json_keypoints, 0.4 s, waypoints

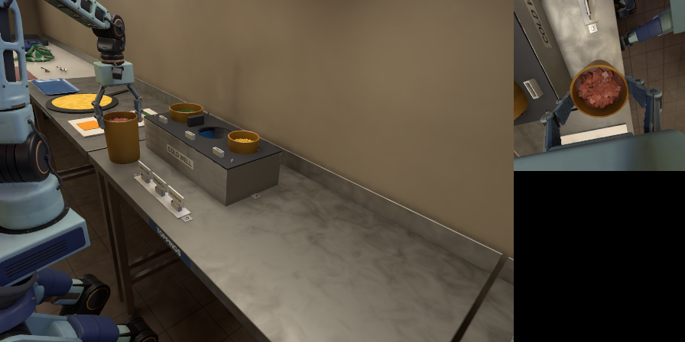R 376 177 130, 0 0 -100, -99 16 0, 106. Base. Camera -158 -759 509, 72 51 -47, 61 -79 8
{"arm": {"points": [376.0, 177.7, 249.5, 438.6, 167.1, 129.7, 314.0, 187.1, 129.3]}, "base": [0.0, 0.0, 0.000]}

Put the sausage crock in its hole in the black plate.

{"arm": {"points": [387.4, 162.5, 377.8, 444.3, 152.9, 258.1, 331.5, 171.0, 257.6]}, "base": [0.0, -0.1, 0.000]}
